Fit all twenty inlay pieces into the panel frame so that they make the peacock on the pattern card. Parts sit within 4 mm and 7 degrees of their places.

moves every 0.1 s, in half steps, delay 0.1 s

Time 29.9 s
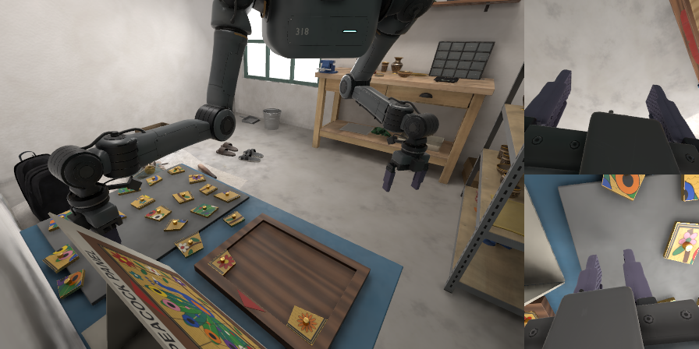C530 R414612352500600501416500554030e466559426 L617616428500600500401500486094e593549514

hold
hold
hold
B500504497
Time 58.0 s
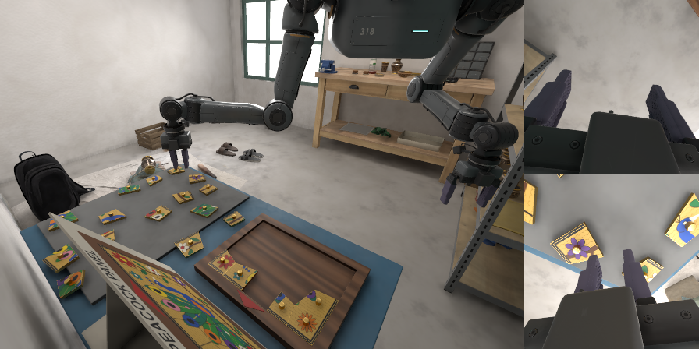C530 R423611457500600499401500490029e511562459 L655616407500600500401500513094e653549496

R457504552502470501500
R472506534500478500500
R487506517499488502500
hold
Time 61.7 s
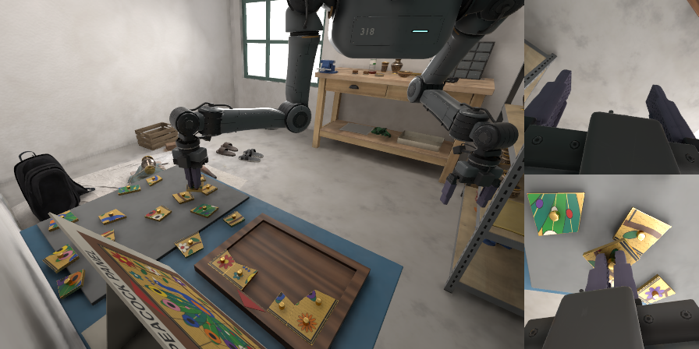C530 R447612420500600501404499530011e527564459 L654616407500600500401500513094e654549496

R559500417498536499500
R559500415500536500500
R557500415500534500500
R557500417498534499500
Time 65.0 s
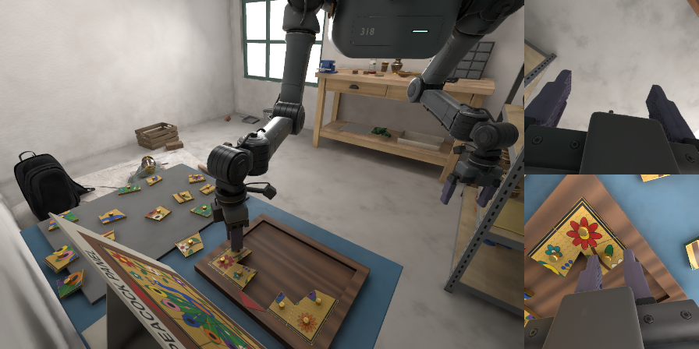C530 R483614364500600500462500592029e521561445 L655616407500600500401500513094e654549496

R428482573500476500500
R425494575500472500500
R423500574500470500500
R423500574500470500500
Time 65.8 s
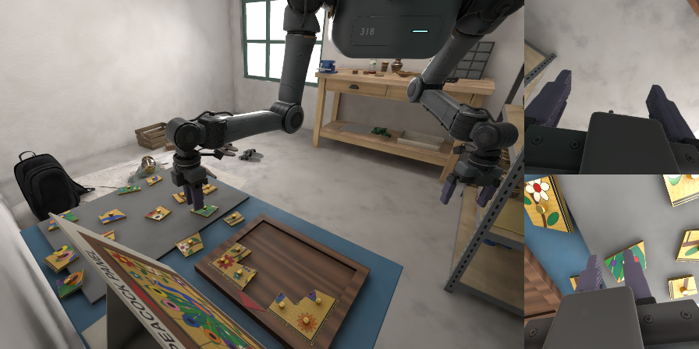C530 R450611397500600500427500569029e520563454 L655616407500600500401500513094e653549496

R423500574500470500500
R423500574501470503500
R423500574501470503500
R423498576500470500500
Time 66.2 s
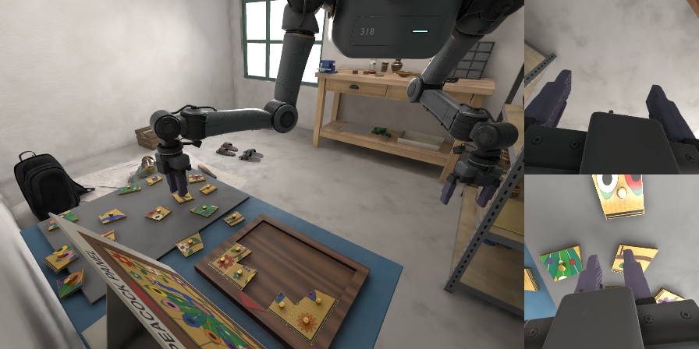C530 R433611414500600500413500550029e515562454 L655616407500600500401500513094e653549496

R423500574500470500500
R423500574500472500500
R425500575500472500500
R425498575501470503500
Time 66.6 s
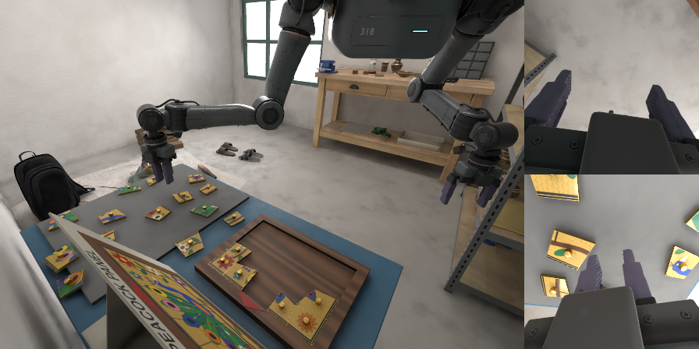C530 R416611431501600500404501529029e504559454 L655616407500600500401500513094e653549496

R426498573501470503500
R432502567500470500500
R447504551500476500500
R464506534499482502500
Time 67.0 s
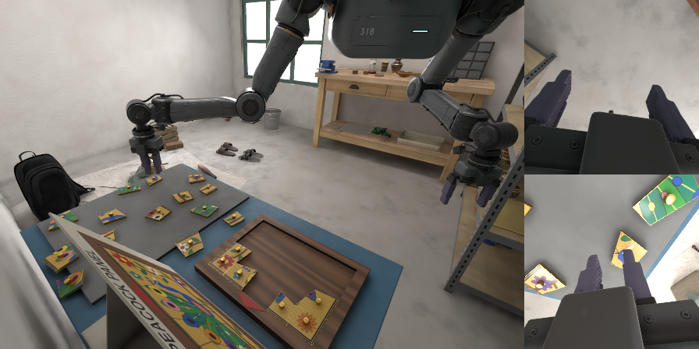C530 R401611446501600500400501506029e490554459 L654616407500600500401500513094e653549496

R486506516500490500500
hold
R500500500
hold
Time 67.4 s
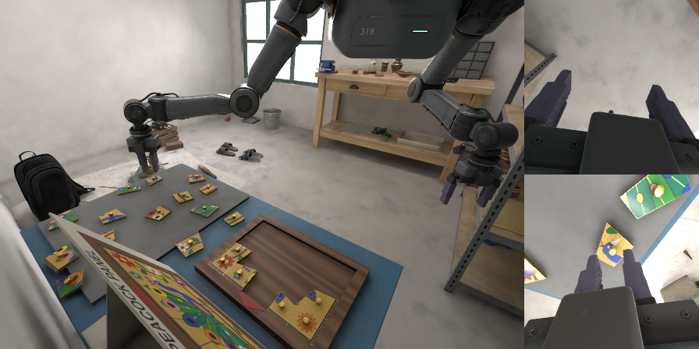C530 R398612449501600500400501499029e485551461 L655616407500600500401500513094e654549496

R499502502
R499512502
R500524500
R500532500
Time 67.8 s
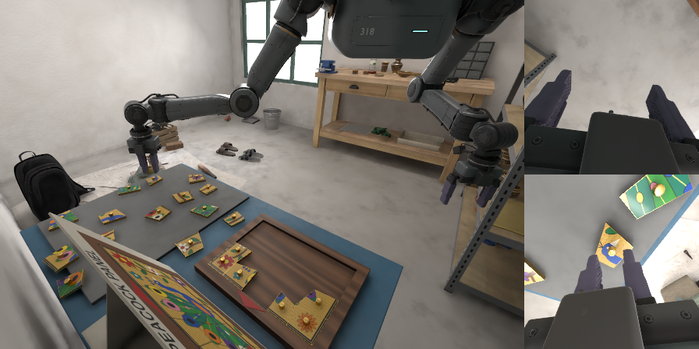C530 R398614449501600500400501500029e485551462 L654616407500600500401500513094e654549496

R500534500
R500528500501500503500
R500520500
R502512501
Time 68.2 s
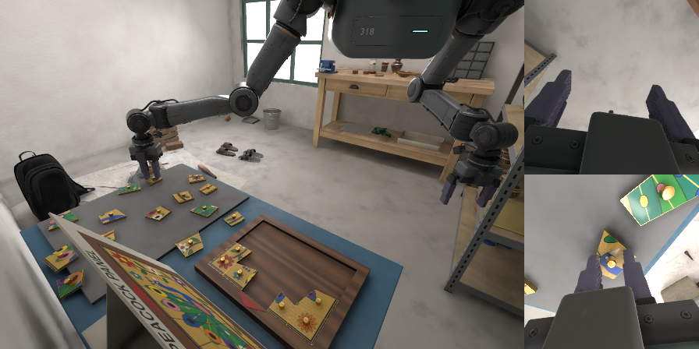C530 R398621449500600500400500500029e484550463 L654616407500600500401500513094e654549496

hold
hold
R500500500500500500471
R500500500
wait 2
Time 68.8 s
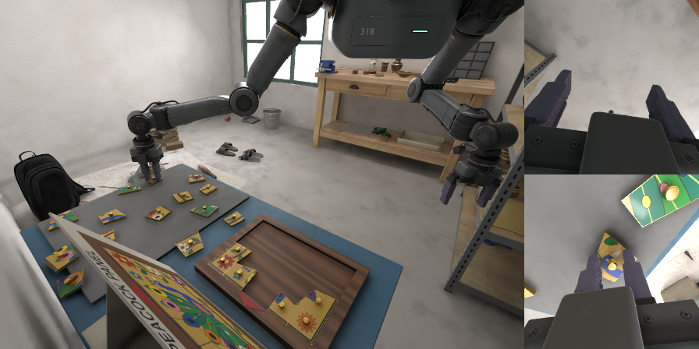C530 R398622450500600500400500500029e485550464 L655616407500600500401500513094e654549496

hold
hold
hold
hold
R504476495
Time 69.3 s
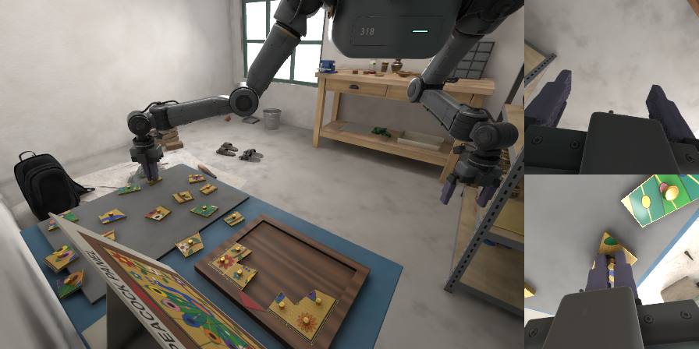C530 R398622450500600500400500500011e485550464 L655616407500600500401500513094e654549496

R514452486
R539454463498508499500
R563468440499518497500
R578484429501524498500
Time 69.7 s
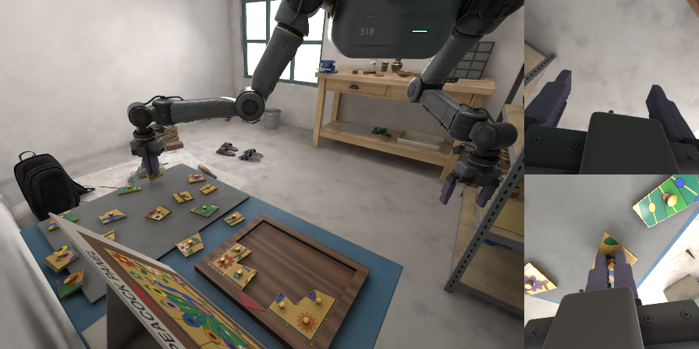C530 R404613444499600500400499504011e490554460 L654617407500600500401500513094e654549496

R579494425500530500500
R579498425500532500500
R577500424501532498500
R579502425501534498500
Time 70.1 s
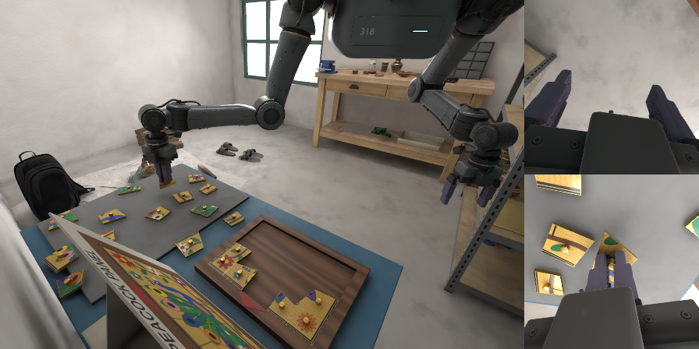C530 R421611427499600500404499527011e505560455 L655616407500600500401500513094e654549496

R579500425498534499500
R578500427498532499500
R578502427500532500500
R577500426500532500500
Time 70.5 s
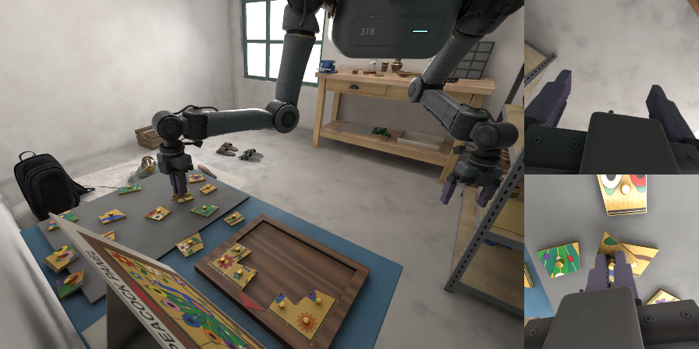C530 R439612410500600500414500551011e516562455 L655616407500600500401500513094e654549496

R577500426500532500500
R578500427498532499500
R578500427498532499500
R579500425501532498500
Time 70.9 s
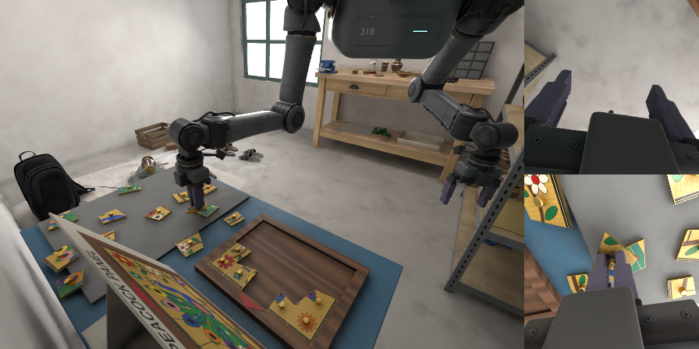C530 R456612393499600500429500571011e521563456 L655616407500600500401500513094e654549496

R577500426501532498500
R575500425498532499500
R577500426498532499500
R579500425500534500500
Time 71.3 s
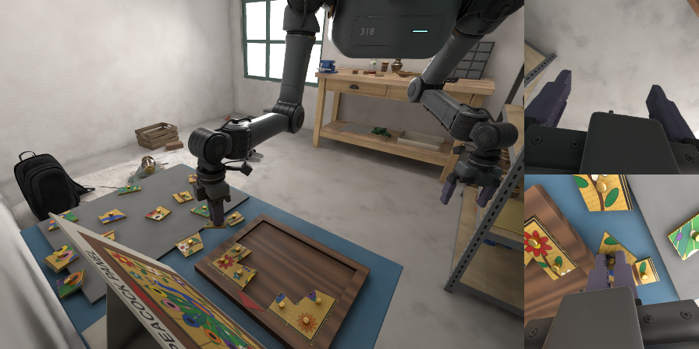C530 R473612377500600500449500586011e521563454 L654616407500600500401500513094e654549496

R579498425500534500500
R576502428500532500500
R569508436500530500500
R552514451498526499500
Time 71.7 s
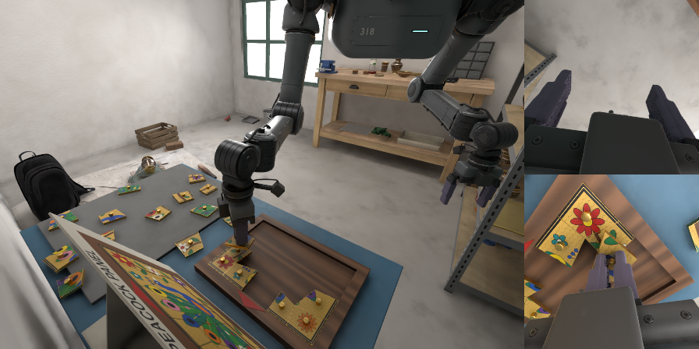C530 R490612360500600501473499596011e520561446 L654616407500600500401500513094e654549496

R533516468498520499500
R516512485500512500500
hold
hold
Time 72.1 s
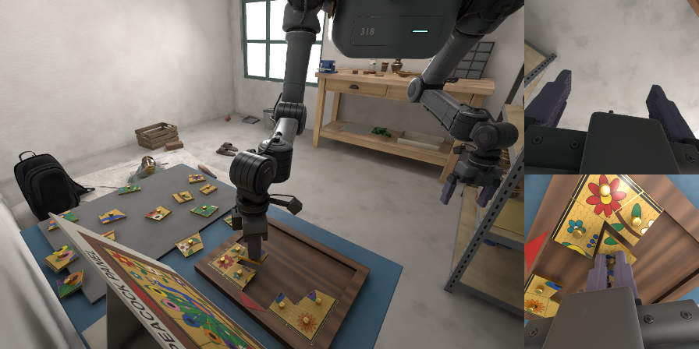C530 R497615354500600500485500599011e522560440 L655616407500600500401500513094e654549496

hold
R499508502499500497500
R497516501
R497520501
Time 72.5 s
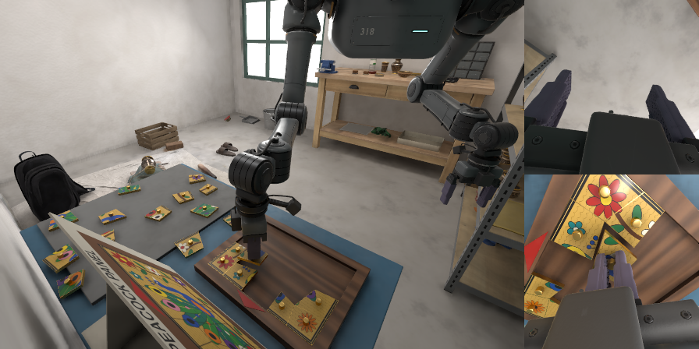C530 R496616354501600500486500599011e523560440 L654616407500600500401500513094e654549496

R498518499
R496516499
R494514498500500500518
R494506498
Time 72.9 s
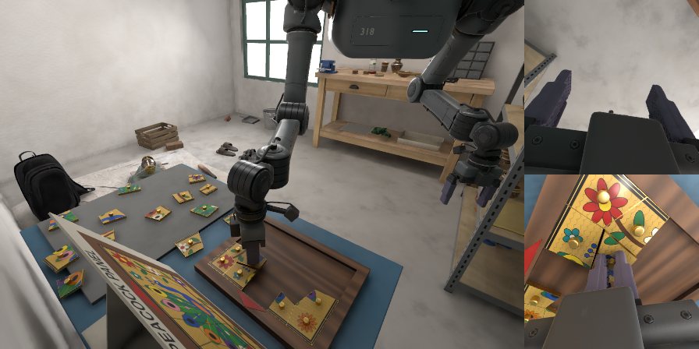C530 R495621354501600500486500599011e524560439 L655616407500600500401500513094e654549496

hold
hold
hold
hold
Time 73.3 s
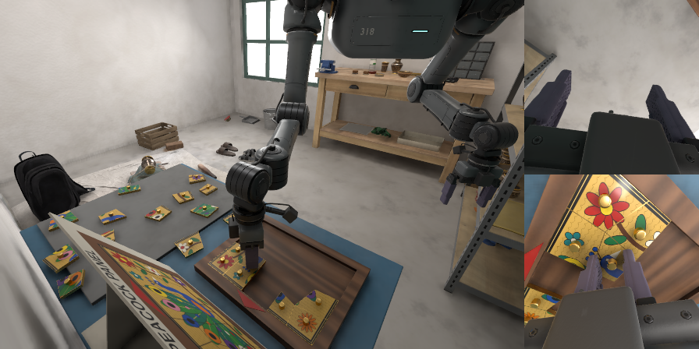C530 R495621354501600500486500599029e524560438 L654616407500600500401500513094e654549496

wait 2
R495478502
R484454509
R455454524
R427466541500498500500
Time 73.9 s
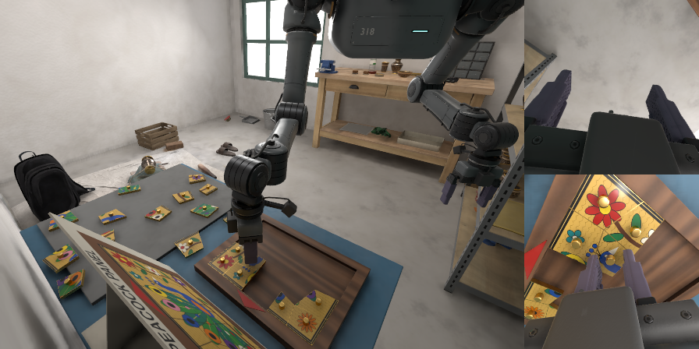C530 R494616355501600500485500599029e522560440 L655616407500600500401500513094e654549496

R413480551500496500500
R410492554500496500500
R410498554500496500500
R410500554502496501500
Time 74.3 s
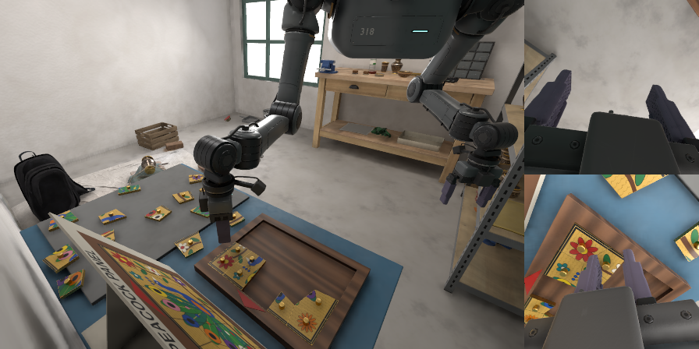C530 R476611365501600499483501599029e518561444 L654616407500600500401500513094e653549496

R408500551502496501500
R408500551500496500500
R408500553499494502500
R410500554
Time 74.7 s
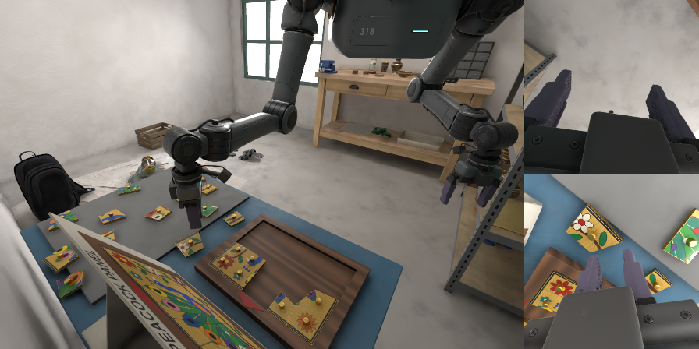C530 R455611377501600500480501598029e514560446 L654616407500600500401500513094e653549496

R408500553502496501500
R408500551500494500500
R408498551499494502500
R410500552
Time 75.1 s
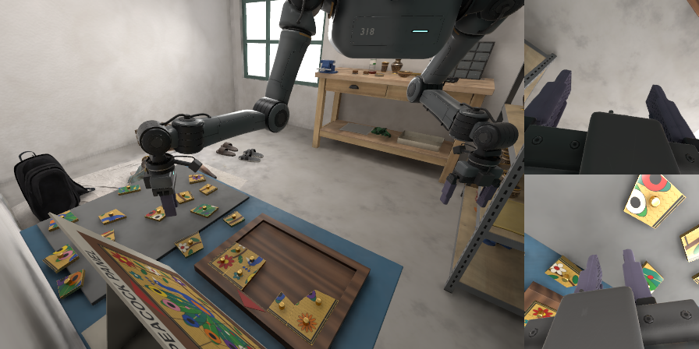C530 R435611390501600500476500597029e506558445 L654616407500600500401500513094e653549496

R413500551500496500500
R419500547500496500500
R437504536501496503500
R459508523501496503500
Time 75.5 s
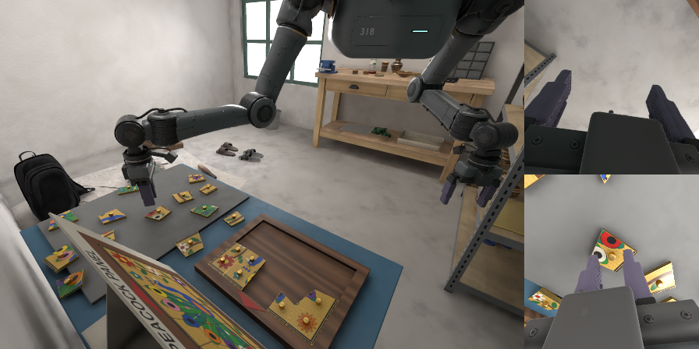C530 R416611401501600500473501596029e495554444 L654616407500600500401500513094e653549496

R481506512
hold
hold
hold
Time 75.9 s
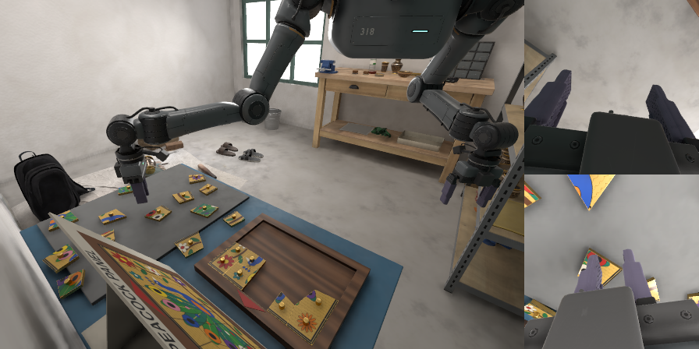C530 R410612404500600500471500596029e491552444 L654616407500600500401500513094e653549496

B500499501
B500492506
R500500500 B499479515
B499466525
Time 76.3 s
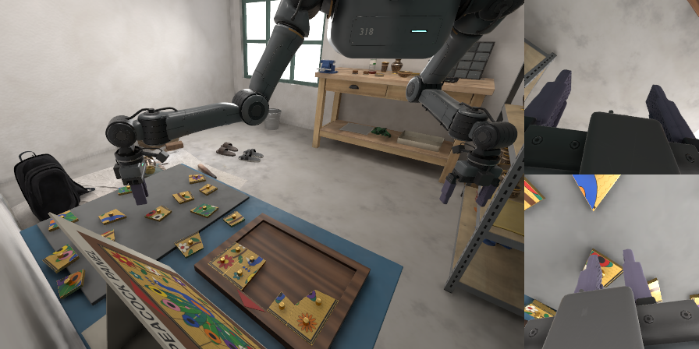C530 R410613402500600500470500595029e490552444 L654616408500600500401500512094e652549497

B499454533
B499446540
B499442543
B499442543
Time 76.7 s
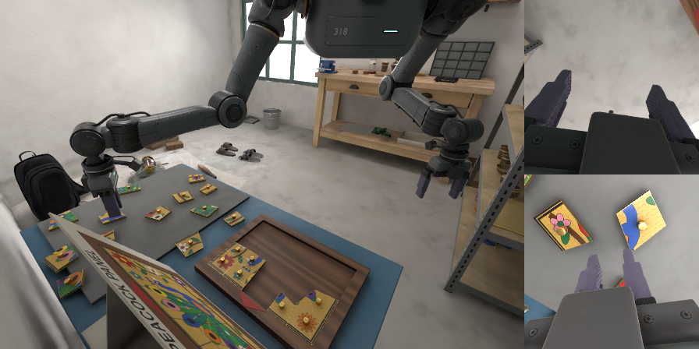C530 R395612386500600500460500592029e474552436 L638616418500600500400500501094e630549505

B499445540
B499452535
B499463528
B499476518
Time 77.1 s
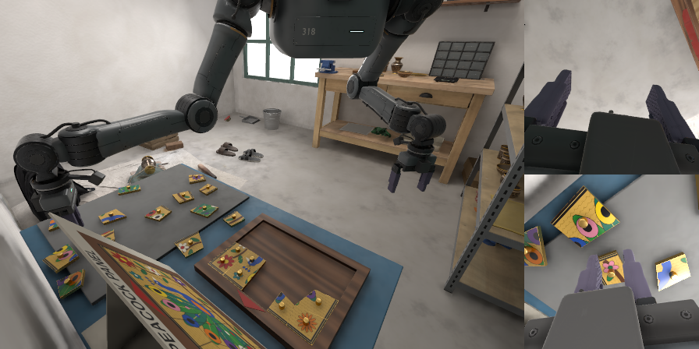C530 R382612366499600500449499586029e454552425 L619617426500600500401500489094e600549513

B500490508
hold
hold
hold
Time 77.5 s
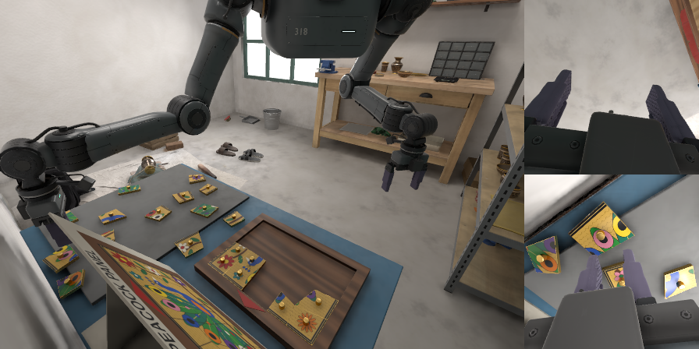C530 R382612361500600500447500585029e449552421 L617616428500600500401500487094e592549514

hold
hold
hold
hold
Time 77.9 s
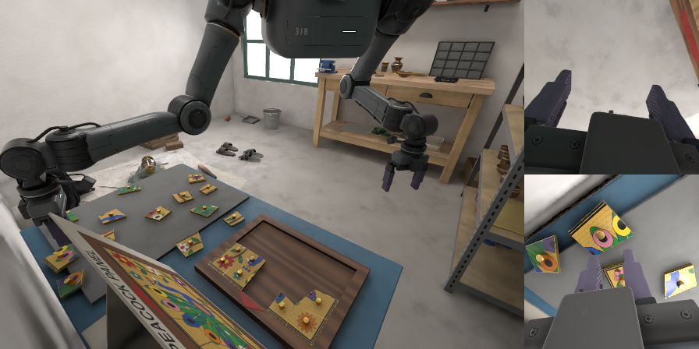C530 R381612362500600500447500585029e450552421 L617616428500600500401500487094e593549514

hold
R492506488
R483516477
R481526471
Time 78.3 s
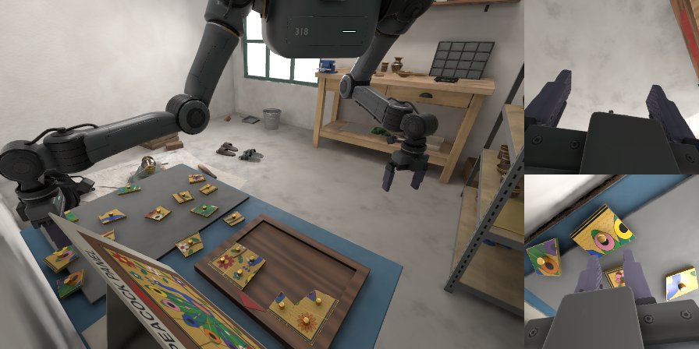C530 R380613360500600500447500585029e449551420 L617616428500600500401500487094e593549514

R483536477
R492534488
R499526497
hold
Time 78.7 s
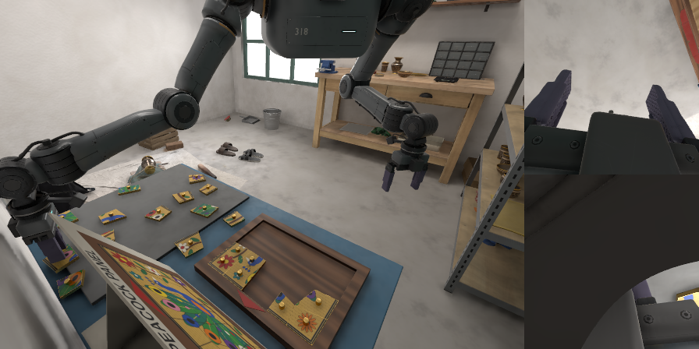C530 R377620356500600500447500585029e444546414 L617616428500600500401500487094e593549514

R500504500
R500500500498500499471
hold
hold
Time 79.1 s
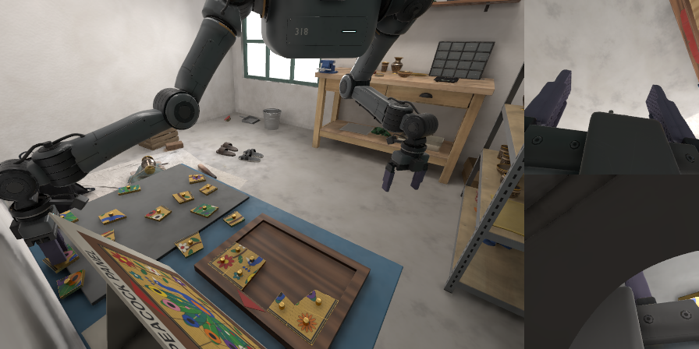C530 R377621356500600500447500585029e444546414 L617616428500600500401500487094e593549514

hold
hold
hold
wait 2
R506476500
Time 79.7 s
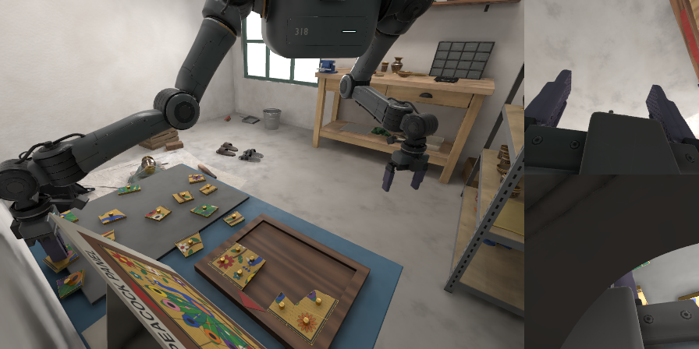C530 R378621356500600500447500585011e444546414 L617616428500600500401500487094e593549514

R518454504
R551454517
R586468528503502499500
R603486534503504499500
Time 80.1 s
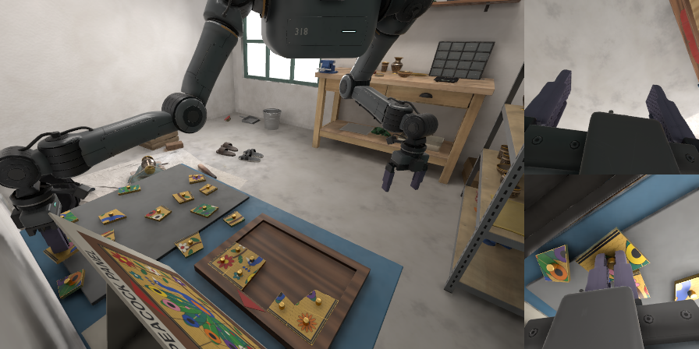C530 R383614357500600499447501585011e450551419 L616617428500600500401500487094e593549514

R604496535
R604498535501504498500
R605500533
R606502531500504500500
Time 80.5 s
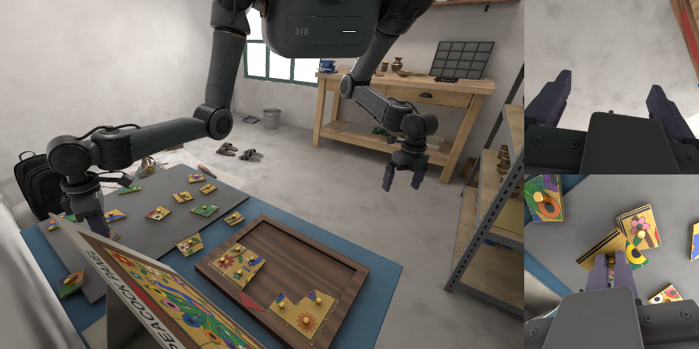C530 R406611365500600500449500586011e465560433 L617616428500600500401500487094e593549514

R607502529
R609502523501504498500
R607502516501504498500
R607500506501504498500
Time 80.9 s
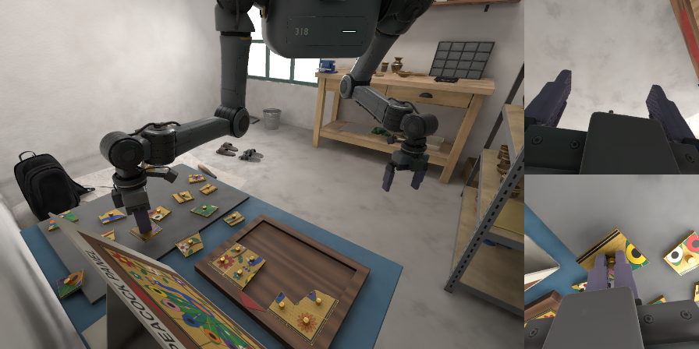C530 R429611371500600500452500588011e477564448 L617616428500600500401500487094e593549514

R608500497
R606500484500502500500
R602500472500504500500
R599500458
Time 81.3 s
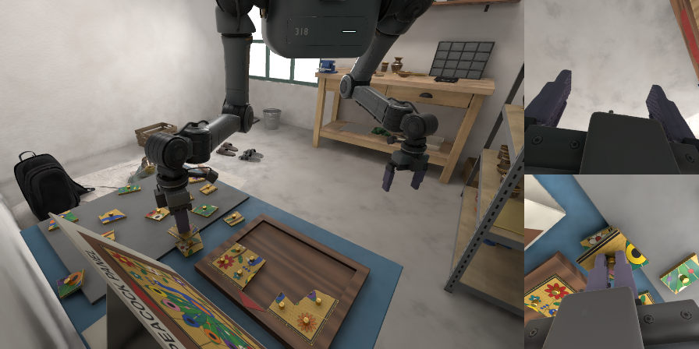C530 R454612370500600500454500589011e479564456 L617616428500600500401500487094e593549514

R596498448501504498500
R593498441
R590500437500504500500
R585500433
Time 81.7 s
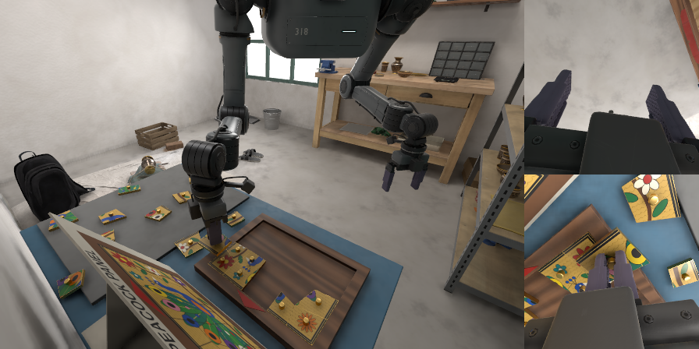C530 R475612359500600501457499590011e477564448 L617616428500600500401500487094e593549514

R582500430498504499500
R578500429
R572504433500502500500
R554512447500504500500
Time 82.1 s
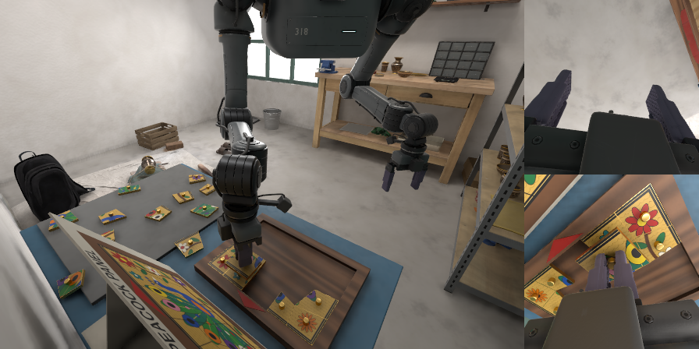C530 R493612344500600500459500591011e481562432 L617616428500600500401500487094e593549514

R534516466
R514512486
R503504497
hold
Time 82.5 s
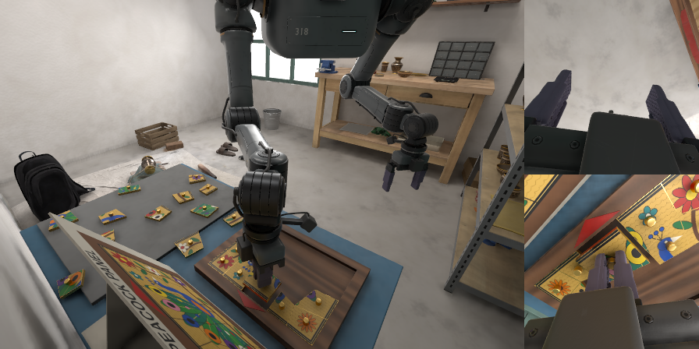C530 R502615335500600501461499592011e486559423 L617616428500600500401500487094e593549514

hold
R500508500498500499500
R499518502
R499522502
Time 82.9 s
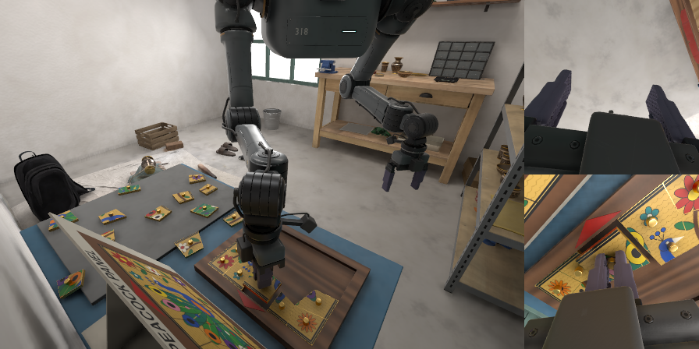C530 R502616335500600500461500592011e487560424 L617616428500600500401500487094e593549514

R500520500
R499516497
R497512497501500498518
R497506497
